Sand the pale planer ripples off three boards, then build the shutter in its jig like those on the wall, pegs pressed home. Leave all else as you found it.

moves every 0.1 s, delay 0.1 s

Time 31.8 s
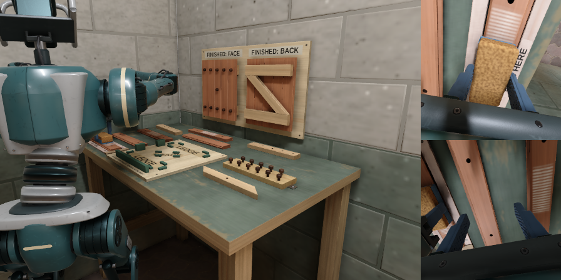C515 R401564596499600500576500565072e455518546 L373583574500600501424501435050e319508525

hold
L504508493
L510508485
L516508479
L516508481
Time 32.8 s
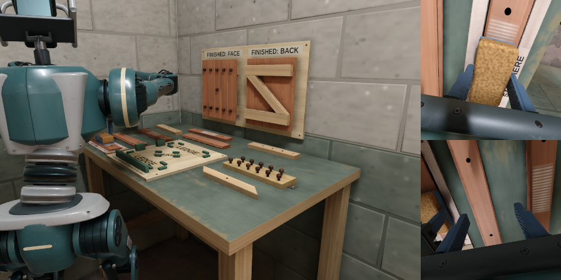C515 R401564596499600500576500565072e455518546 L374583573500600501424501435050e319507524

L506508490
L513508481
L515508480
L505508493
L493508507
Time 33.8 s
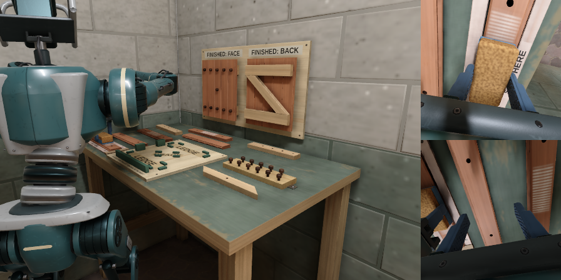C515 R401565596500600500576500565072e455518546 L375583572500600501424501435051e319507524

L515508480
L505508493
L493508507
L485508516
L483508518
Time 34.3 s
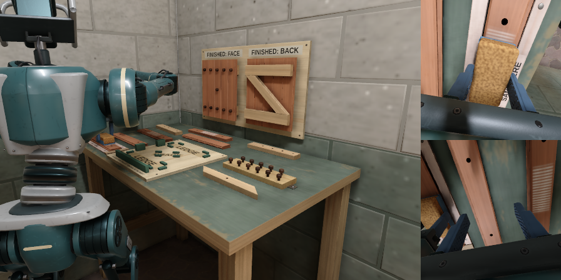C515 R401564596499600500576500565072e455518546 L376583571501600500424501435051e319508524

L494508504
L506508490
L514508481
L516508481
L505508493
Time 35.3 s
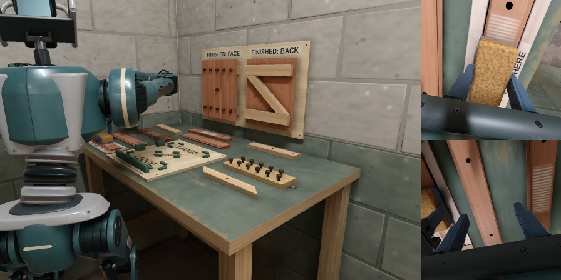C515 R401564596499600500576500565072e455518546 L374583573501600500424501435050e319508524

L514508482
L516508480
L505508493
L493508507
L485508515
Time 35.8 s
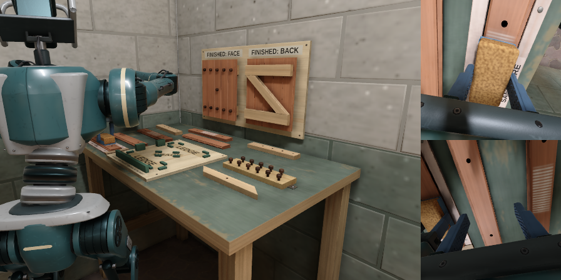C515 R401564596499600500576500565072e455518546 L377583569500600501424501435051e320506524

L483508516
L494508504
L506508491
L514507482
L515507480
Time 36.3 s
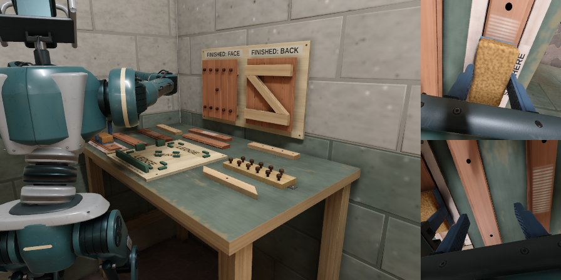C515 R401565596500600500576500565072e455518546 L376583570500600501424501435050e320507524

L505507493
L493507507
L485507517
L484507517
L494507504
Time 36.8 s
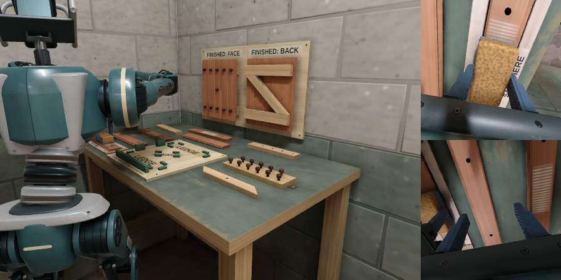C515 R401564596499600500576500565072e455518546 L374583573500600501424501435050e319508524

L506507490
L514507481
L516507480
L505507493
L493507508
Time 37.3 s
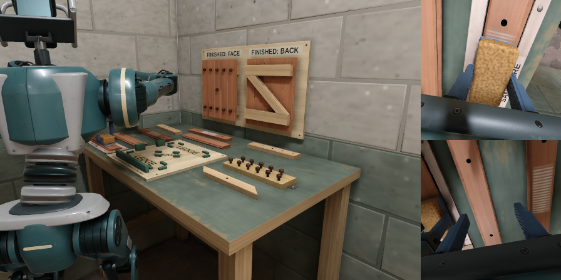C515 R401564596500600500576500565072e455518546 L378583568500600501424501435050e320507524

L485507517
L484507517
L494507503
L506507489e503496500
L514507481e505493499
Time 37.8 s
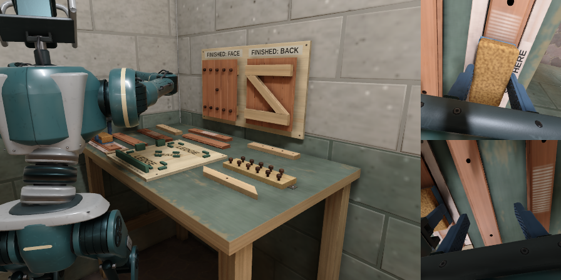C515 R401565596500600500576500565072e455518546 L375583572500600501424501435050e319507524

L515507481e507498501
L505507493
L493507507
L485507516
L483507518
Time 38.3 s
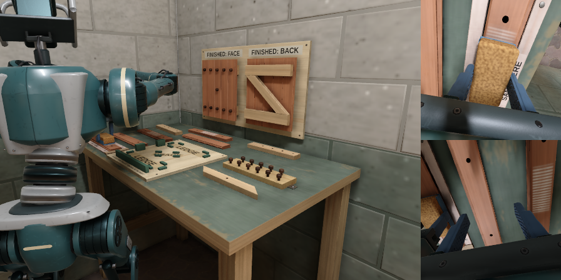C515 R401564596499600500576500565072e455518546 L376583570500600501424501435050e320506524

L488507511
hold
hold
L503508494
L510509486
L516509479
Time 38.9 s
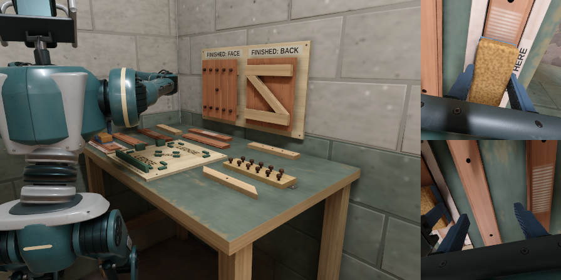C515 R401565596500600500576500565072e455518546 L374583573500600501424501435050e319507524

L516509480
L505509493
L493509507
L485509516
L483508518
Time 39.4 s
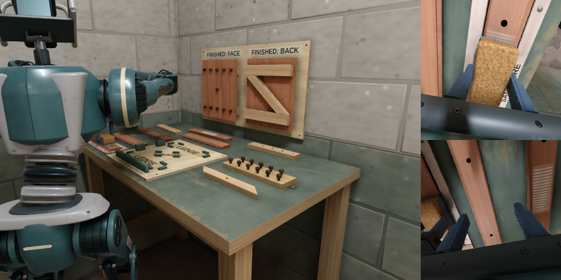C515 R401564596499600500576500565072e455518546 L377583569500600500424501435051e320507524

L494508504
L506508490
L514508481
L516508480
L505508493
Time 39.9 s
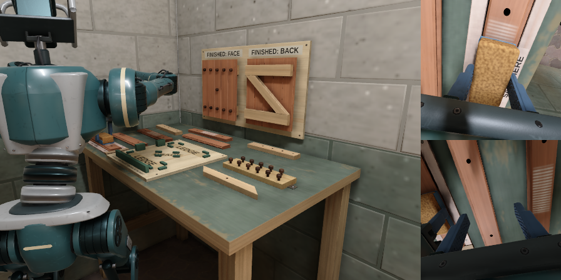C515 R401564596500600500576500565072e455518546 L376583570501600500424501435050e319507524

L493508507
L485508517
L484508518
L494508504
L506508490e503497500
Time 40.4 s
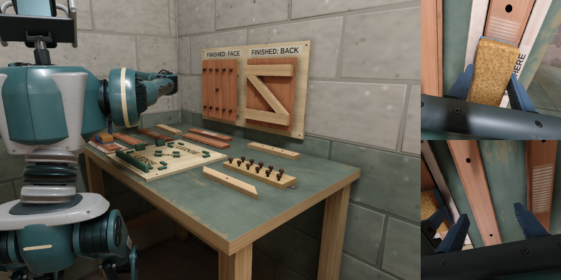C515 R401564596499600500576500565072e455518546 L374583573501600500424501435050e319508525

L513508481
L515507480
L505507493
L493507507
L485507516
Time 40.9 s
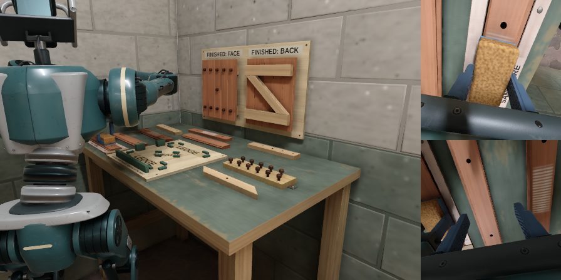C515 R401564596500600500576500565072e455518546 L378583568500600500424501435050e320506524

L484507517
L494507504
L506507490
L514507481
L515507481
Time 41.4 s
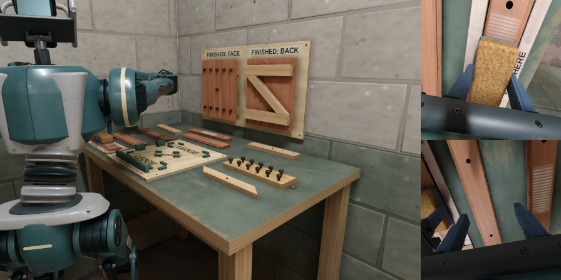C515 R401565596500600500576500565072e455518546 L375583571500600501424501435050e319507524

L504507494
L493507508
L485507517
L483507518
L488507511
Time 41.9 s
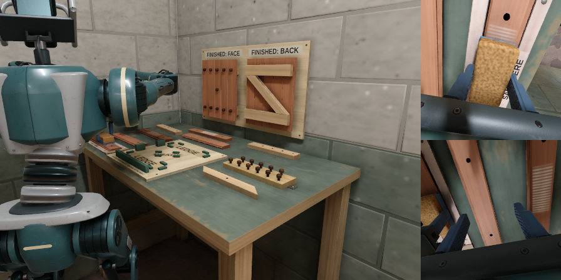C515 R401564596499600500576500565072e455518546 L375583572500600501424501435050e319508525

L494507504
hold
hold
L503508494
L510509486
L516509479
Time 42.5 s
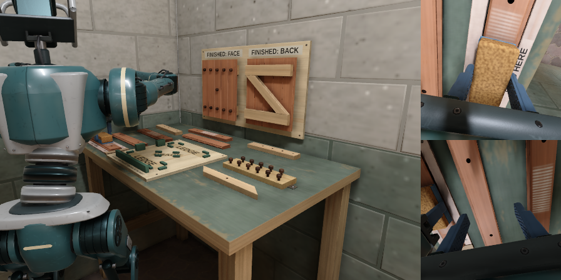C515 R401564596499600500576500565072e455518546 L373583573500600501424501435051e319508525

L516509480
L505509493
L493509506
L486509515
L484509517
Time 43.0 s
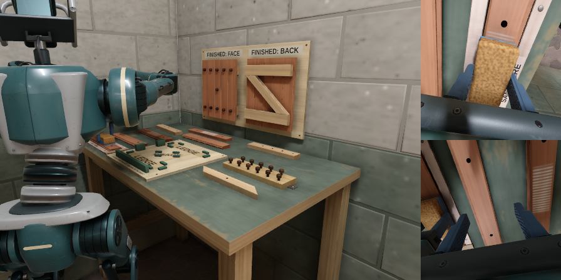C515 R401564596499600500576500565072e455518546 L376583570500600500424501435050e319508525

L494509504
L505509491e503498500
L513509482
L516509480
L505509492
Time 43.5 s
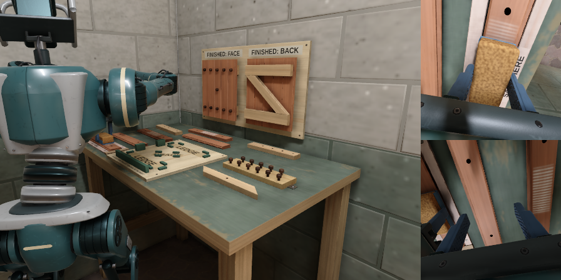C515 R401564596500600500576500565072e455518546 L377583569500600500424501435050e320506524

L493509507
L485509516
L483509517
L494509504
L506509490
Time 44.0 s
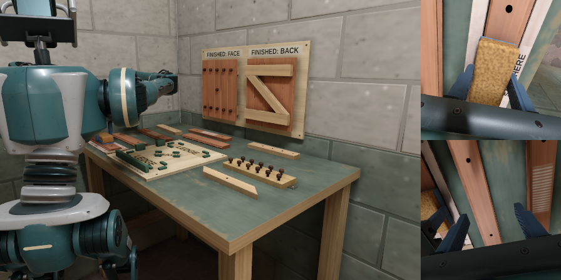C515 R401564596499600500576500565072e455518546 L374583573500600501424501435050e319508524

L513509481
L515509480
L505509493
L493509507
L485509516
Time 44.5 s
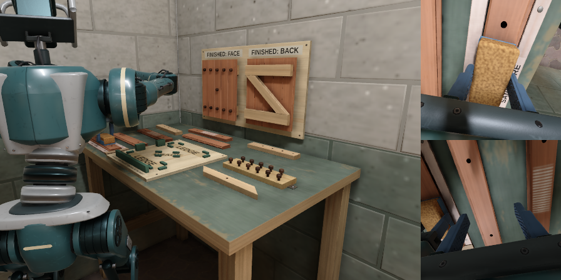C515 R401564596499600500576500565072e455518546 L378583568500600501424501435051e320507524

L484508517
L494508504
L506508490
L514508481
L515508480
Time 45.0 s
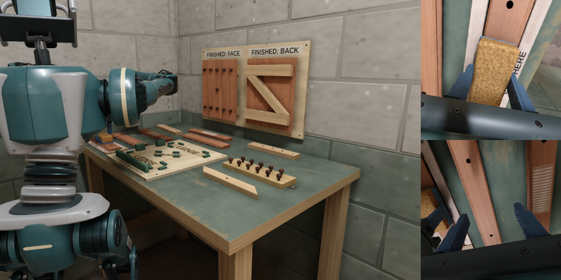C515 R401565596500600500576500565072e455518546 L375583572500600501424501435051e319508524

L505508494
L493508507
L485508516
L483508518
L488508512
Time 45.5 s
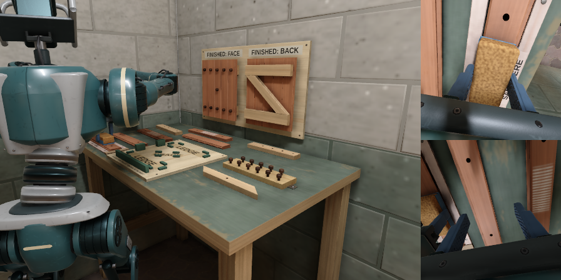C515 R401564596499600500576500565072e455518546 L376583571500600501424501435050e319508524

hold
hold
hold
L497499501e500496499
L497489501
L499472500
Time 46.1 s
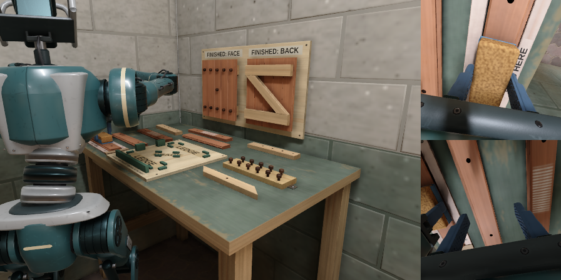C515 R401565597500600500576501565072e455518546 L372583574500600500424500435050e319507524

L501458497
L501456490
R499501499 L501460480
R493502495 L501474467
R486504489 L502487456e483476488
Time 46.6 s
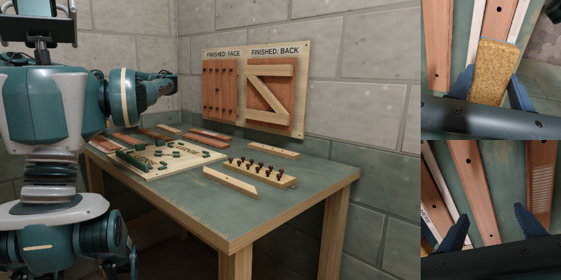C515 R400565596499600500576501565072e455518546 L373563568500600500424500435050e314495520

R477507482 L502497452
R471509476 L502500451
R466510472 L502500453
R464510471 L502500457
R465510472 L502500467e496489492
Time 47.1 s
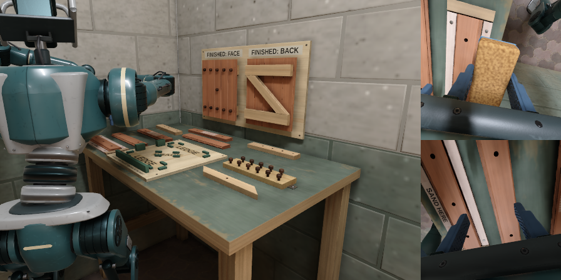C515 R386569584500600500576500565072e449520547 L374561542500600500424500435050e306486514

R468509474 L501500478
R476507480 L501501489
R484505487 L501500496500500500500
R492503494
R497501498500500500500
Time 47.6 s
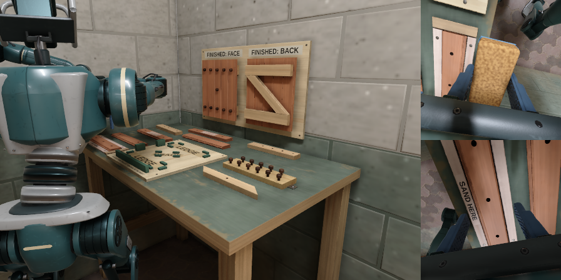C515 R373573573500600500576500565072e443521548 L375561534500600500424500435050e306484512

hold
hold
R500509501
R500519501
R500525500
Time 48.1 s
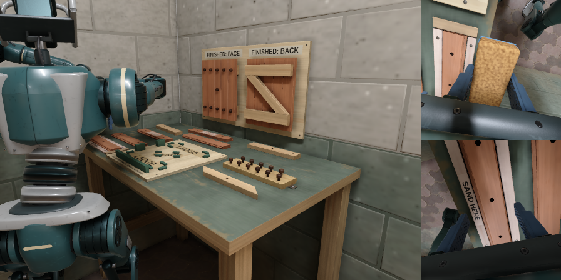C515 R373575573500600500576500565072e442523548 L375561534500600500424500435050e306484512

R499526500500501500500
R499523500
R500519500
R500511500
R500504500
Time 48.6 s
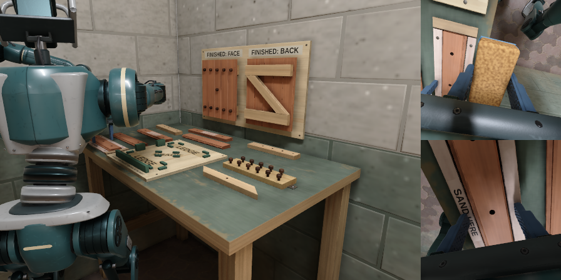C515 R372586573500600500577500564072e442528548 L375561534500600500424500435050e306484512

hold
hold
R500500500500500500460
R500500500500500500460
R500500500500500500460
R500500500500500500460
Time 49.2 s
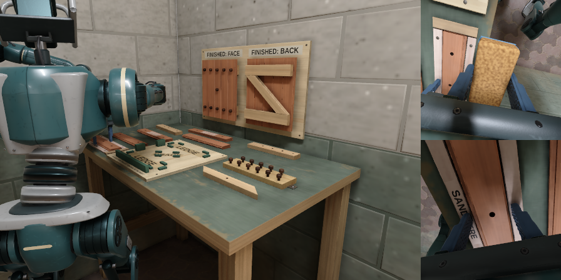C515 R372587573500600500577500564055e442529548 L375561534500600500424500435050e306484512

R500500500500500500460
R500500500500500500490
R500495500500500500490
R500485500500500500490
R504473498
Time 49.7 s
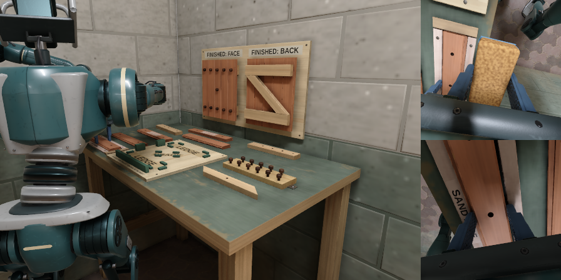C515 R372585573500600500576500564050e442527548 L375561534500600500424500435050e306484512

R512463496
R525467492 L500500500
R539481487
R548493483e548495489
R550497482e549495485
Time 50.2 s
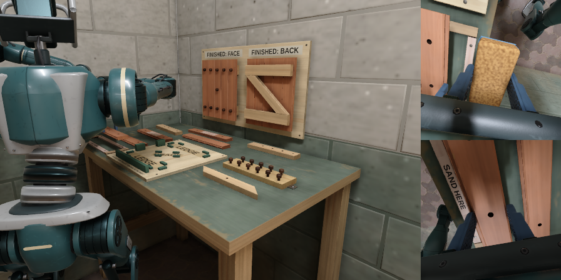C515 R388572568500600500577500564050e459521545 L375561534500600500424500435050e306484512

R550500482
R551501482
R551500483
R551500482
R551500482
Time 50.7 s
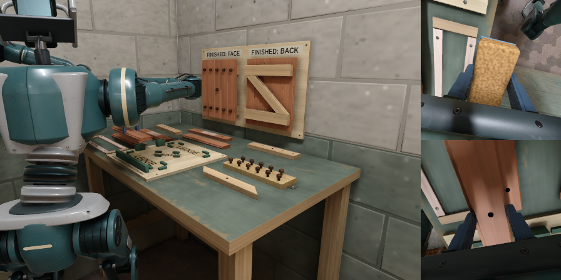C515 R416572559500600500577500564050e485521532 L375561534500600500424500435050e306484512

R550500482
R550500483
R551500483500501499500
R551499482
R550499482
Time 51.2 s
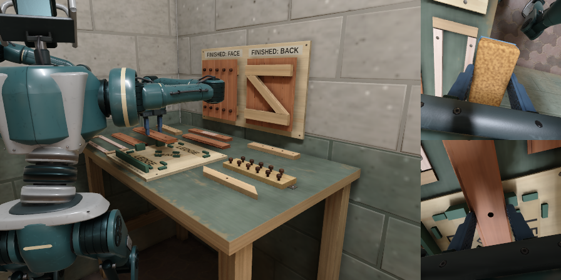C515 R443572549500600500577500564050e506523509 L375561534500600500424500435050e306484512

R550499482
R551500482
R550500482
R551500482
R551499482e507503452
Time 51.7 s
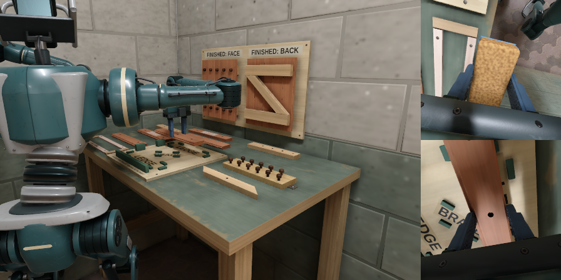C515 R470572540500600500577500564050e515523481 L375561534500600500424500435050e306484512

R550499482e503504455
R550499482e499504459
R551499482e496503462
R551499482500501499500e495503468
R550500482e495501471
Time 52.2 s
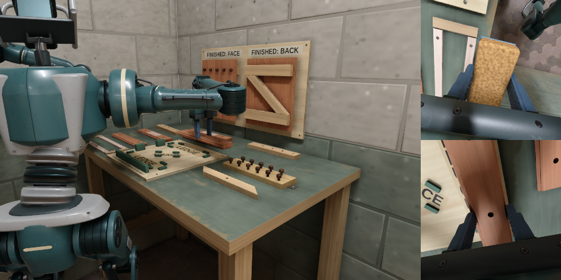C515 R498572531500600500577500563050e515525459 L375561534500600500424500435050e306484512

R550500482e495500476
R550500482499500500500e495501481
R550499482e496501485
R550499482e497500489
R550499482e497501491
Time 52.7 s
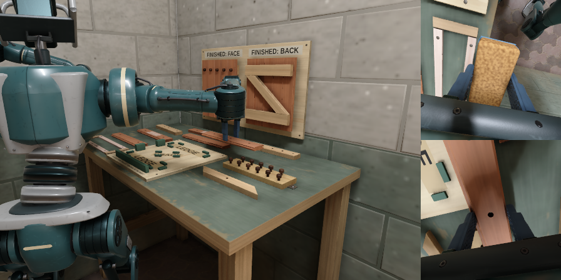C515 R525572521499600500578501563050e513525448 L375561534500600500424500435050e306484512

R550499482
R550500482500501499500
R549500482
R544507485e502500507
R535521488e502505507
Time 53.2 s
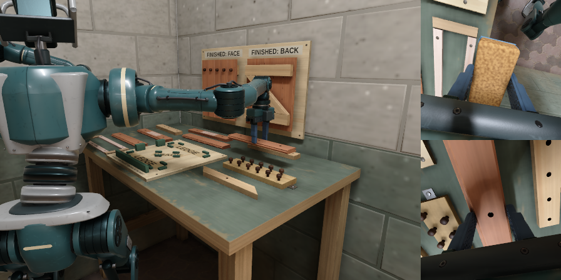C515 R551573512500600500578500562050e513525449 L375561534500600500424500435050e306484512

R522530493e502506506
R509529498e500506502
R501523500
R499516500
R500510500
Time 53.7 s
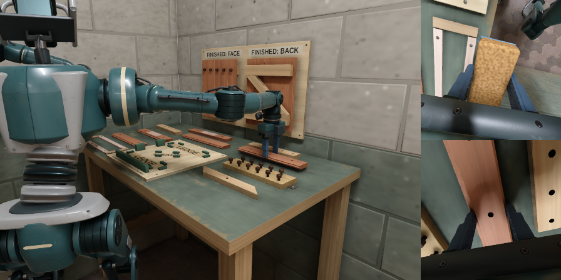C515 R557586510500600500578500563050e513527450 L375561534500600500424500435050e306483512

hold
hold
hold
R500499500500500500523 L495500493
L489500486
L487500484
